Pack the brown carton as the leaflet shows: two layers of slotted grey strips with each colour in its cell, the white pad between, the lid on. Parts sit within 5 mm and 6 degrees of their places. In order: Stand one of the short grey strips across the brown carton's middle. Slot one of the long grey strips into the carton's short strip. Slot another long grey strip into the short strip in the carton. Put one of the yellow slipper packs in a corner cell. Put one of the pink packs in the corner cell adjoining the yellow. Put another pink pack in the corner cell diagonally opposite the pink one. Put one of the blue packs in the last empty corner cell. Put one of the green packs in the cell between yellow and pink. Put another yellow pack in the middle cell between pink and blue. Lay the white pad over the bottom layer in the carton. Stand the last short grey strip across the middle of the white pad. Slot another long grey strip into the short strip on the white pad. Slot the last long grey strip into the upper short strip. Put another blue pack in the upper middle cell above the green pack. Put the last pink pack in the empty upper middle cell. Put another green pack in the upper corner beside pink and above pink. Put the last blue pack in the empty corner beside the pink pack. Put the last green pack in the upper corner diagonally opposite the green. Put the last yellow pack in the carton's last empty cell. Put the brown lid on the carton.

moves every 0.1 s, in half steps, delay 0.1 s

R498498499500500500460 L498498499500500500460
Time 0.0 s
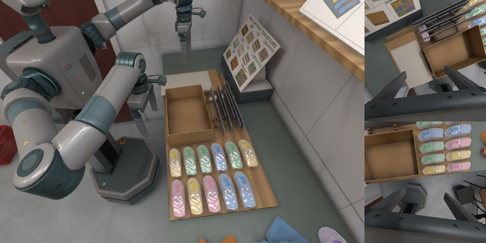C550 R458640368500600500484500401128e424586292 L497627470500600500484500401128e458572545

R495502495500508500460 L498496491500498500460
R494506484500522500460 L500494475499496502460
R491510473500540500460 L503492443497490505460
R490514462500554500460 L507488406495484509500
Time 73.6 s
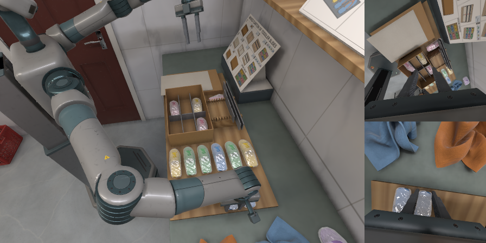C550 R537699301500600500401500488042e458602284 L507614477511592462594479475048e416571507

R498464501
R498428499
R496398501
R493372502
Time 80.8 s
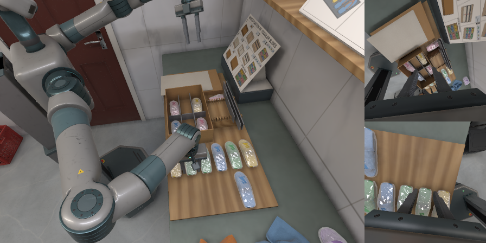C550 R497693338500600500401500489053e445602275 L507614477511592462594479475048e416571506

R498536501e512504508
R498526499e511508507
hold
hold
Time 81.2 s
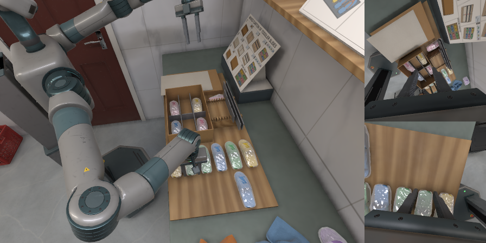C550 R497699338500600500401500489053e446602276 L507614477511592462594479475048e416571506

R496498501
hold
hold
R498498499500500500495
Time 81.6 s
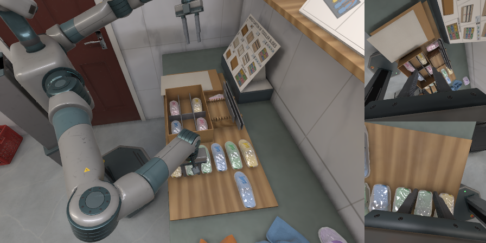C550 R497699338500600500401500489053e446603276 L507614477511592462594479475048e416571506

hold
R498498499500500500495
hold
R498498501500500500495
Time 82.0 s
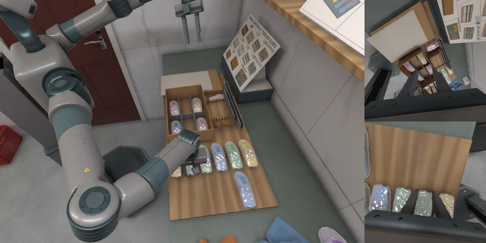C550 R497699338500600500401500489044e446603276 L507614477511592462594479475048e416571506

hold
R498498501500500500495
hold
R498498501500500500505
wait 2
R498484499
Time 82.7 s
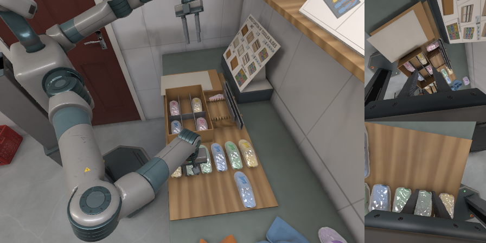C550 R497699338500600500401500489042e446602276 L507614477511592462594479475048e416571506

R498464499
R498432499
R498404501
R498378501
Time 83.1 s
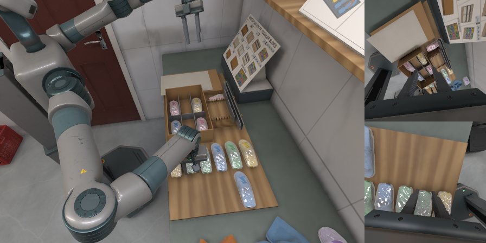C550 R497689338500600500401500489042e443602275 L507614477511592462594479475048e416571506

R496364507e493504496
R495362526e516502509
R492370552e545500527
R491400589496500501500
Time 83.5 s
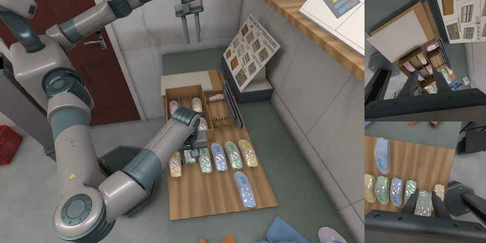C550 R497666342500600501401500489042e444602275 L506614477511592462594479475048e416571506

R491432618
R490464638496500501500
R490484646
R488494646498500499500
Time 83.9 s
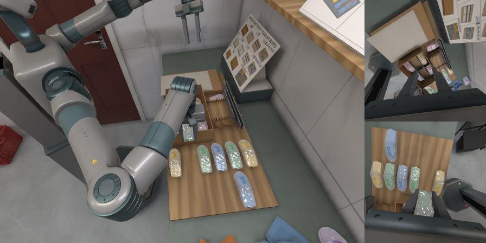C550 R496658364500600497401500489042e463598288 L507614477511592462595479475048e416571506

R488496646498500499500
R487498648498500499500
R487498648498500499500e596474636
R487498648
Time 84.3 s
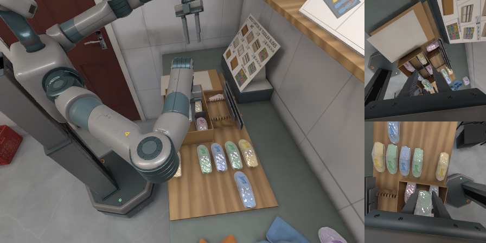C550 R494658390500600495401499489042e482594309 L507614477511592462594479475048e416571506

R488496646499500498500
R488498644499500498500
R488504638
R489522609498500499500
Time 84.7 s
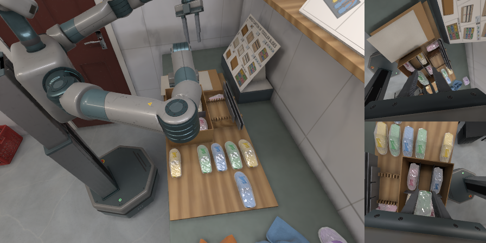C550 R493658415501600493401500489042e494591335 L507614477511592462594479475048e416571506

R492540577
R495544540
R497536518
R497520505
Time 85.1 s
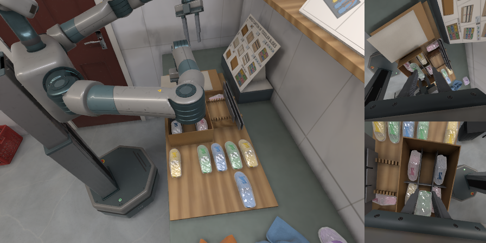C550 R493664425500600492401500490042e497593345 L507614477511592462595479475048e416571506

hold
hold
hold
hold
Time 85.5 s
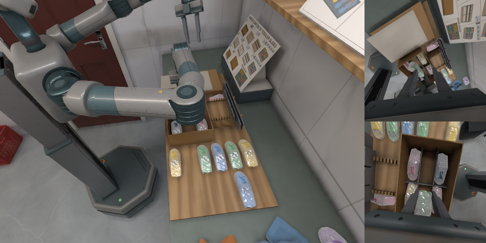C550 R493666426501600493401500489042e498595346 L507614477511592462594479475048e416571506

R498512501494500498500e504500518
R497530503486500498500e508504541 Le505502491
R497550505478500496500
R495560509472500495500
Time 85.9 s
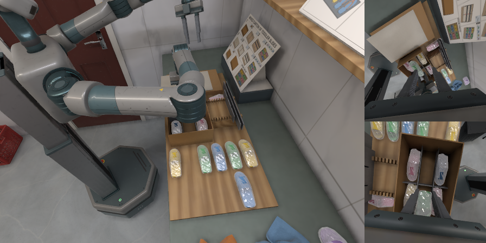C550 R493671426501599486401500489042e499595351 L507613477511592462594479475048e416571506

R495568509471500494500
R496566507470500496500
R497554505476500496500
R495540503482500497500
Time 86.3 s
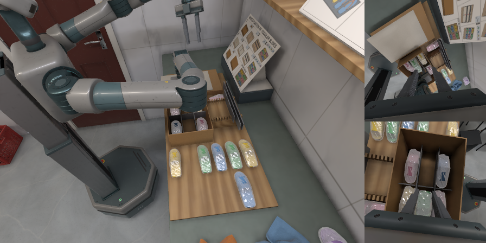C550 R492683427503595469401500490042e500600366 L507614477511592462595479475048e416571507

R495522503
R496508501496500499500
hold
hold
